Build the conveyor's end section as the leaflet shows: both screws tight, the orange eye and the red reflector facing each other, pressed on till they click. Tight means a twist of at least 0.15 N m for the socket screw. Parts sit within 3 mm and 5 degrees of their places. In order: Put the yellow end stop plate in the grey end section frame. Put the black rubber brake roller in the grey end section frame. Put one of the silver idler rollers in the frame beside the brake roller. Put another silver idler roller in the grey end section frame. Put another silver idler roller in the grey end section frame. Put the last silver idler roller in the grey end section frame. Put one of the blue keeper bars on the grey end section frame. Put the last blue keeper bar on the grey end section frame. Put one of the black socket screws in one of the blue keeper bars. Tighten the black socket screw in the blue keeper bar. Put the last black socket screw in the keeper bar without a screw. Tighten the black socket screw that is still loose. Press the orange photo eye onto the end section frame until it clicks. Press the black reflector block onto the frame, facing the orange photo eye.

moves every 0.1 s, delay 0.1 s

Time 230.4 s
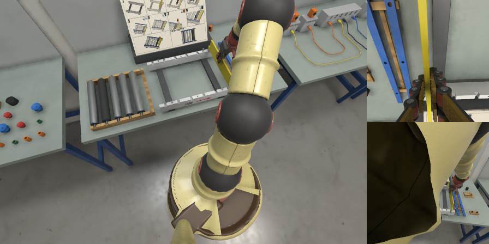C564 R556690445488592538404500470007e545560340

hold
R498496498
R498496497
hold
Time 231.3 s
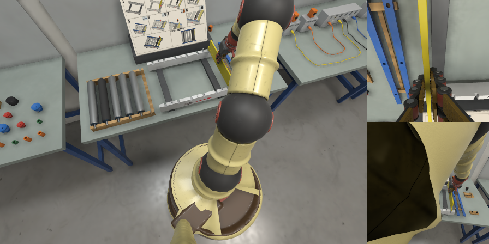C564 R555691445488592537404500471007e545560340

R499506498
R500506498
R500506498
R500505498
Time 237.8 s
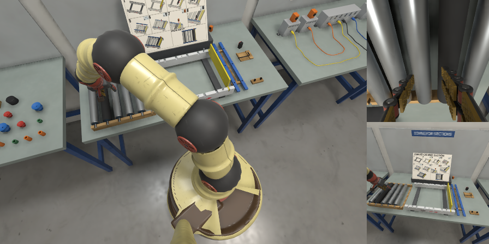C564 R395701394489591539404501472052e468571319

R482500493
R493500496
hold
R501498500
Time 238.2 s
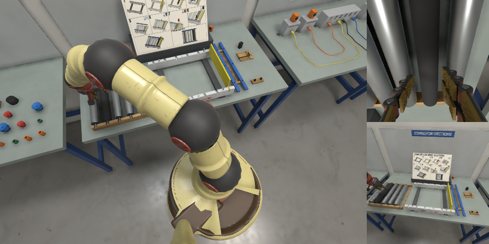C564 R386702391489591539404500471052e463574318

hold
hold
hold
R502498501
R503498501
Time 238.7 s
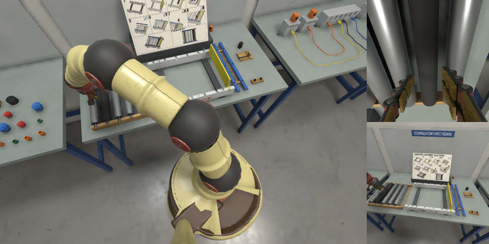C564 R386702391488591539404500471052e463574318

hold
hold
hold
R502506500
R502514500
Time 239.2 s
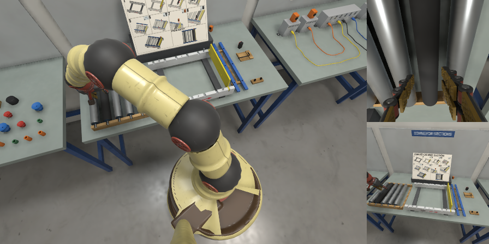C564 R386702392488591539404500471052e463574318

R502523499
R501524500
R501522499
R501514500501500501500
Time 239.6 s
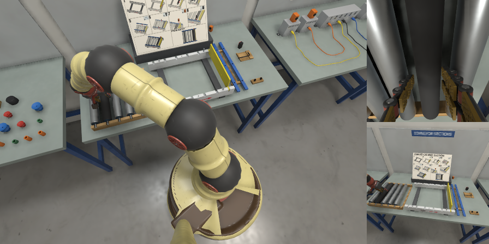C564 R386712392488591539404500471052e461579319

R502507500
hold
hold
R503499499500500499485
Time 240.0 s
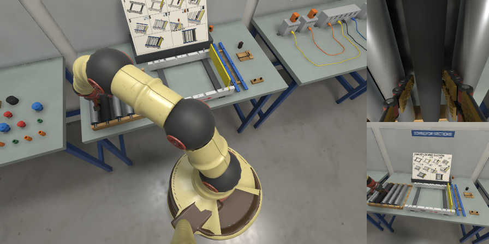C564 R386715392488591540404499471052e460582320

hold
hold
hold
hold
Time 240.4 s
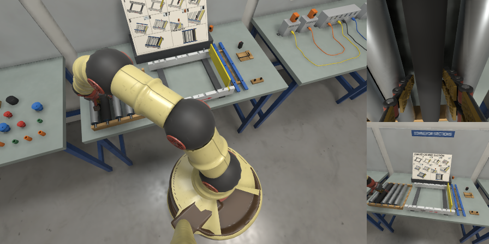C564 R386715392488591540404500471052e460582320

hold
hold
hold
hold
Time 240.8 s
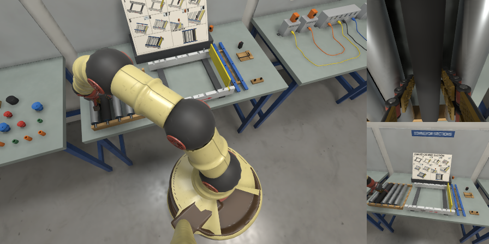C564 R386715392488591540404500471047e460582320

hold
hold
hold
R503493500
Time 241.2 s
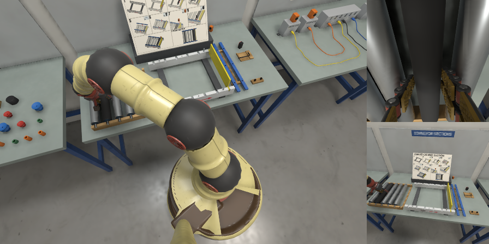C564 R386715392488591540404500471047e460582320

R503484500
R502468500
R502452501
R507448503
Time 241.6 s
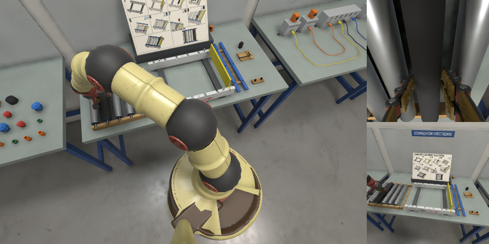C564 R388709391489591539404501471047e463579318

R516454504
R530468510
R543481515
R552491517
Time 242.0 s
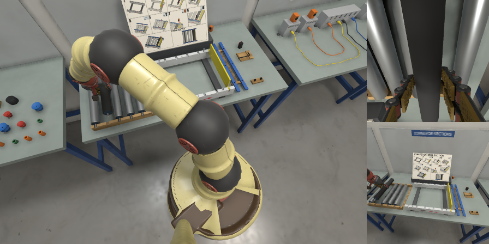C564 R396695394488591539404500471047e470568317

R554493518
R554494516
R553495515
R553495516
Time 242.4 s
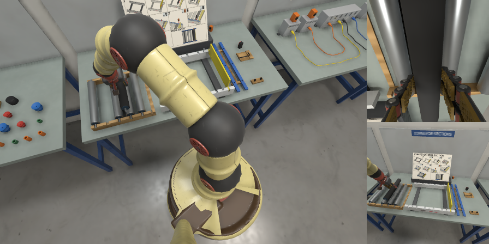C564 R418695401488591539404500471047e481562318

R554496516
R554495516
R554495516
R554495516
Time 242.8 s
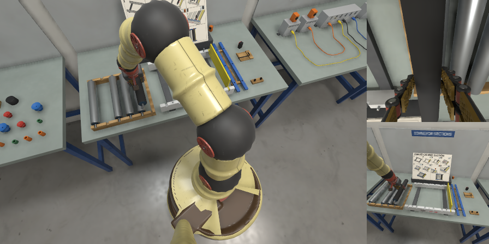C564 R440694408488591539404500471047e492557321

R554496516
R554496515
R554496515
R553496516500500500500
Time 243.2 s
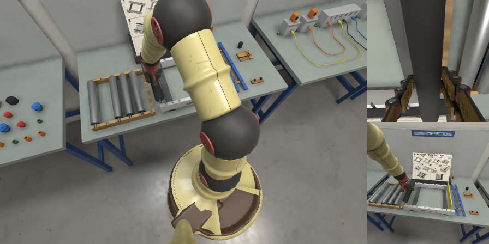C564 R462695414488591539404500471047e502554324

R553496516
R554496516
R554496515
R554495515
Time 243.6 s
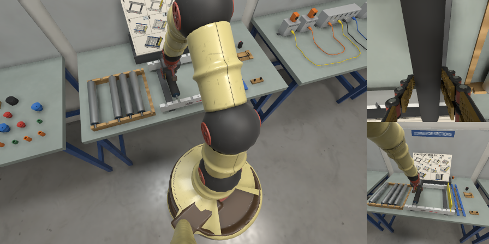C564 R484695421487591539404499470047e511551329

R554495515
R554496515
R554497514
R553497514
